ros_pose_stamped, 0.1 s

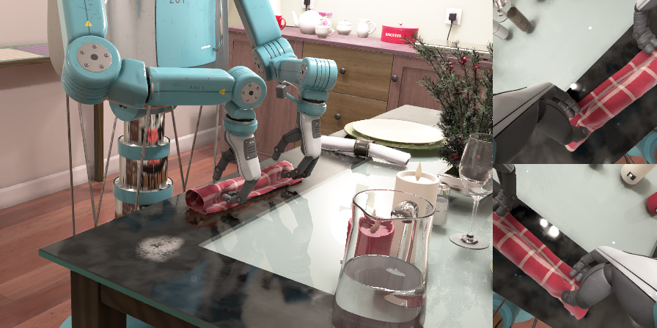R 324 -102 45, -67 8 -74, 74 -4 -68, 31, tips 15 24 124, 21 70 125, 4 70 125. L 335 102 46, -68 -2 -74, -74 4 68, 31, tips 15 -24 124, 21 -70 125, 4 -70 125. Base. Camera 1064 -1104 490, -54 79 -30, 81 58 6
right_pose: {position: {x: 0.3240, y: -0.1019, z: 0.0448}, orientation: {x: -0.681, y: -0.636, z: 0.236, w: 0.277}}
right_gripper: {position: 0.0309}
right_thumb: {thumb_x: 0.0151, thumb_y: 0.0241, thumb_z: 0.1242}
right_index: {index_x: 0.0211, index_y: 0.0699, index_z: 0.1252}
right_middle: {middle_x: 0.0041, middle_y: 0.0701, middle_z: 0.1250}
left_pose: {position: {x: 0.3348, y: 0.1020, z: 0.0456}, orientation: {x: 0.649, y: -0.668, z: -0.247, w: 0.267}}
left_gripper: {position: 0.0315}
left_thumb: {thumb_x: 0.0148, thumb_y: -0.0237, thumb_z: 0.1245}
left_index: {index_x: 0.0211, index_y: -0.0700, index_z: 0.1255}
left_middle: {middle_x: 0.0037, middle_y: -0.0704, middle_z: 0.1254}
base: {forward: 0.0000, left: 0.0000, turn_left: 0.000}

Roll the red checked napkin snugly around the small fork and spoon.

right_pose: {position: {x: 0.3325, y: -0.1025, z: 0.0558}, orientation: {x: -0.692, y: -0.648, z: 0.203, w: 0.243}}
right_gripper: {position: 0.0351}
right_thumb: {thumb_x: 0.0152, thumb_y: 0.0216, thumb_z: 0.1242}
right_index: {index_x: 0.0211, index_y: 0.0719, index_z: 0.1251}
right_middle: {middle_x: 0.0041, middle_y: 0.0721, middle_z: 0.1251}
left_pose: {position: {x: 0.3431, y: 0.1025, z: 0.0565}, orientation: {x: 0.660, y: -0.681, z: -0.213, w: 0.235}}
left_gripper: {position: 0.0352}
left_thumb: {thumb_x: 0.0149, thumb_y: -0.0214, thumb_z: 0.1245}
left_index: {index_x: 0.0210, index_y: -0.0714, index_z: 0.1257}
left_middle: {middle_x: 0.0037, middle_y: -0.0722, middle_z: 0.1254}
base: {forward: 0.0000, left: -0.0002, turn_left: 0.000}
